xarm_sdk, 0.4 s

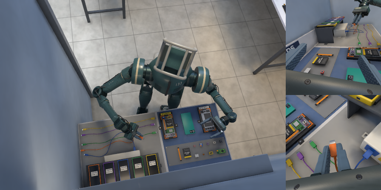R 456 -133 970, 21 70 -68, 96 -29 -1, 15. L 349 320 1000, 55 -83 -7, -80 -50 -35, 110. Base. Camera 690 -162 2515, -33 0 -94, -13 99 5
right.set_servo_cartesian([456.2, -133.4, 970.3, -179.5, -47.2, 72.6])
right.set_gripper_position(113)
left.set_servo_cartesian([349.0, 320.3, 1000.3, -101.2, -69.2, -136.0])
left.set_gripper_position(850)
base.move(0.0, 0.0, 0.0)

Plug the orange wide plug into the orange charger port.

right.set_servo_cartesian([473.5, -197.0, 969.4, -179.4, -47.2, 54.7])
right.set_gripper_position(0)
left.set_servo_cartesian([349.0, 320.2, 1000.3, -101.3, -69.1, -136.0])
